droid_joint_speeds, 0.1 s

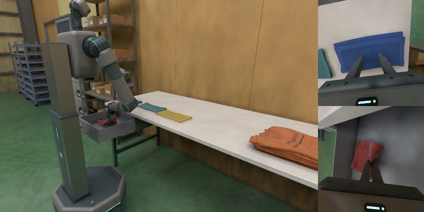R joints 23 11 -90 88 -164 40 89, 326 193 674, 15 61 -78, 5 -79 -61, 9. L joints 67 38 -94 84 73 -70 49, 628 266 837, 0 0 -100, 0 100 0, 58. Torso joints 851. Base. Camera -511 -1357 1356, 67 68 -30, 71 -70 -1

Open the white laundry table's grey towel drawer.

[0.01, 0.00, -0.01, 0.00, 0.00, 0.00, 0.02, 0.97, 0.00, 0.00, 0.00, 0.00, 0.00, 0.00, 0.00, 0.55, 0.000, 0.000, 0.000, 0.00]
